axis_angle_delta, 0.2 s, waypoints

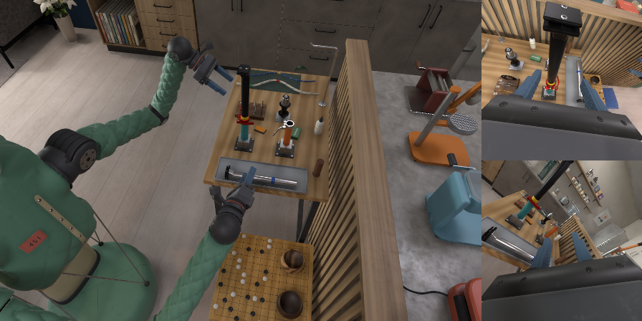R 663 401 253, -4 100 -2, 47 4 88, 40. L 457 695 341, 82 8 -57, 10 -100 0, 76. Camera 855 -146 1051, -23 58 -78, 93 38 0

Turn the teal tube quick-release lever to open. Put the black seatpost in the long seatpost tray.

right position: -2.2 5.4 -2.3; rotation: 0.13 -0.95 0.30 8.6
left position: 1.2 0.2 -1.2; rotation: 0.01 0.27 -0.96 0.2
